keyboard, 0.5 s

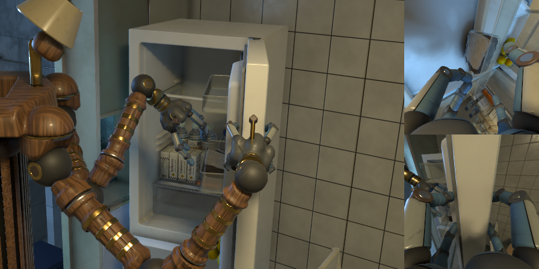R 161 491 1535, 8 0 100, 70 71 -5, 103, tips 0 -61 178, 61 2 178, 1 62 178, -60 -1 178. L 22 581 1829, 73 67 11, -37 53 -76, 98, tips 0 105 179, 11 0 169, -1 -12 169, -100 0 179. Camera 2267, 1 29 96, 100 -4 0

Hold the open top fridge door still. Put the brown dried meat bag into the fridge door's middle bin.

R> x15 L> a40 r21 w49 i2 q18 l6 x2
